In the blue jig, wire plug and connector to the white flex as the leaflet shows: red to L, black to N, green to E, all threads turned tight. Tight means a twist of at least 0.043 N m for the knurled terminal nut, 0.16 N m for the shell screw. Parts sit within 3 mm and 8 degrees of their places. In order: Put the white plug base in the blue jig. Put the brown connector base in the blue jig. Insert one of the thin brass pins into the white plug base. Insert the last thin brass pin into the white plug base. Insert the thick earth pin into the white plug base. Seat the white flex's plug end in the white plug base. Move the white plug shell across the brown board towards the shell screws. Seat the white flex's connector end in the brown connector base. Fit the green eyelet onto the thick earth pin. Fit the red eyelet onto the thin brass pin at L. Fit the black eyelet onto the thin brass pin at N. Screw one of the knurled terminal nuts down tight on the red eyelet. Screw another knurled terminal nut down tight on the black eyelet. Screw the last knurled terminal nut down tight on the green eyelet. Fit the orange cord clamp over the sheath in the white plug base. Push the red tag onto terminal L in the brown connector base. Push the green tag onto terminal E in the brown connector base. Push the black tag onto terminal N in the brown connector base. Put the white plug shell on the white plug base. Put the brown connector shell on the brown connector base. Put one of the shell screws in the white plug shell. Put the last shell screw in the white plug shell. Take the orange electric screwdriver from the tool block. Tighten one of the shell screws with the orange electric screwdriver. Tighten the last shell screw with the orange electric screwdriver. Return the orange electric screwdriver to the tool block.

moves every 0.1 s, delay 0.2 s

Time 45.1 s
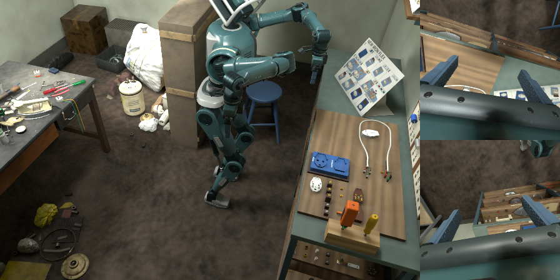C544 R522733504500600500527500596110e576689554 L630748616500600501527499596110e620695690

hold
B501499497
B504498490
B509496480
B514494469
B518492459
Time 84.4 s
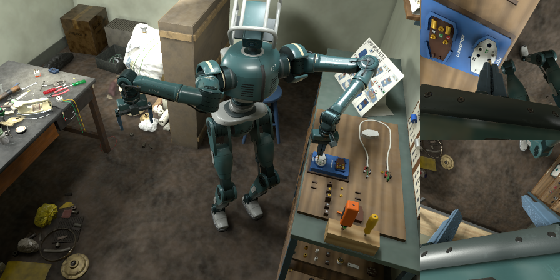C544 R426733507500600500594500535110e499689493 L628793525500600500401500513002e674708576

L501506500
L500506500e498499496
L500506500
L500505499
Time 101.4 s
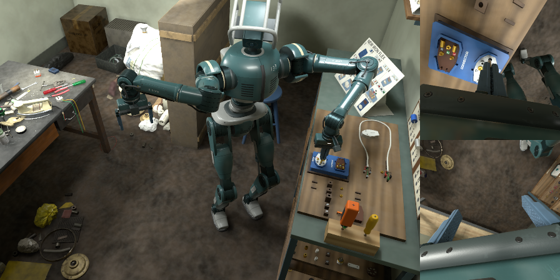C544 R426733507500600500594500535110e499689493 L629791517500600500401500513002e672706571

L499505500
L500506500
L500506500
L500506500
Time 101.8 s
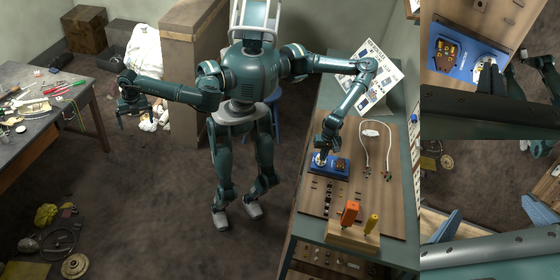C544 R426733507500600500594500535110e499689493 L629794517500600500401500513002e671707570

L500505499
L500505500
L500506500
L500506500
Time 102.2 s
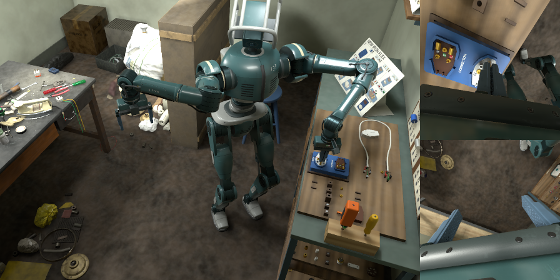C544 R426733507500600500594500535110e499689493 L629796517500600500401500513002e671708570

L500506500
L500507500
L500508500
L500507500
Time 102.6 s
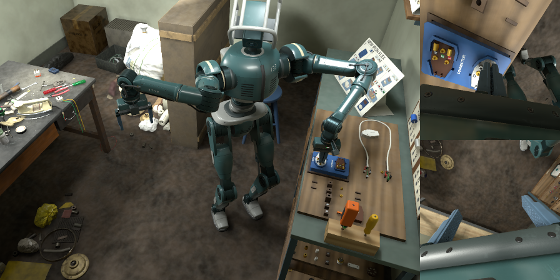C544 R426733507500600500594500535110e499689493 L629798517500600500401500513002e671710569

L500507500
L501509500
L501511500
L500511500
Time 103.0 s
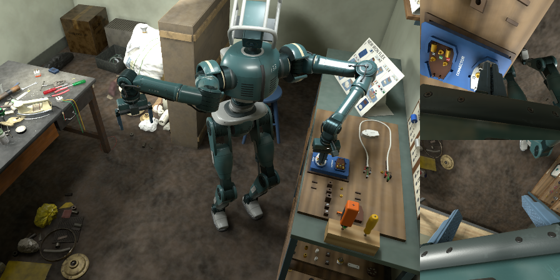C544 R426733507500600500594500535110e499689493 L629799517500600500401500513002e671710568

L500509500
L500508500
L500507500
hold
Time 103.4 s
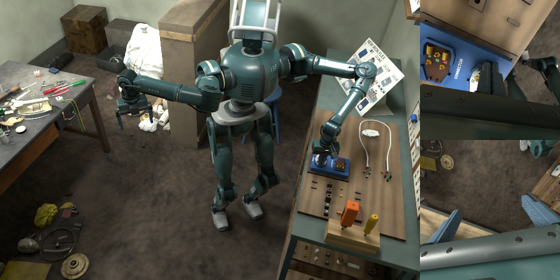C544 R426733507500600500594500535110e499689493 L629802517500600500401500513002e671712568

hold
L500504500
L500501500500500500511
hold
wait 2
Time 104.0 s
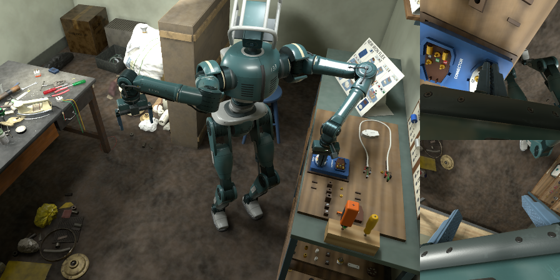C544 R426733507500600500594500535110e499689493 L629802517500600500401500513013e671712568

hold
hold
L501489500
L505480501500500500503
L520480502500502500500e507489517
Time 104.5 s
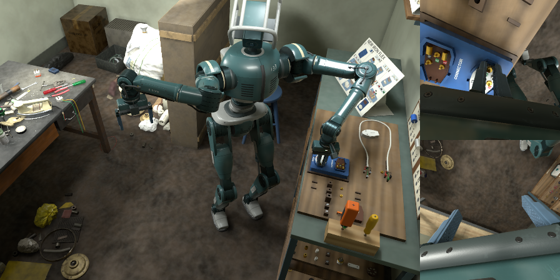C544 R426733507500600500594500535110e499689493 L629801517500600500401500513013e671711568

L537488504500505500500e512494527
L549494505500506500500e513499531
L553498506500507500500e511503529
L553500506500507500500e509504527
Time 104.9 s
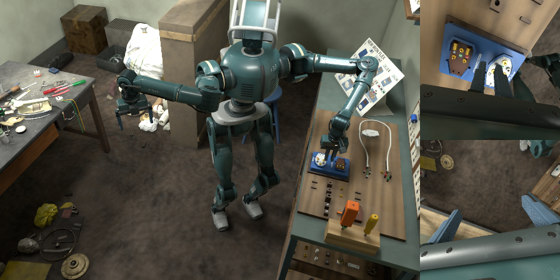C544 R427733507500600500594500535110e499689493 L645794518500600500402500520016e675709578

L552500507500507499500
L548500506500506499500
L542500505500506500500
L531501503501504500500
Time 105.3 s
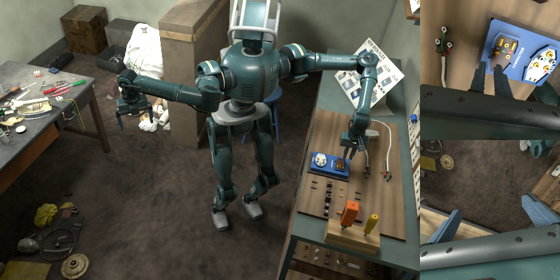C544 R426733507500600500594500535110e499689493 L664794521500600500404500528016e678711589

L520500502501502499500
L509500501500501499500
hold
L500500500
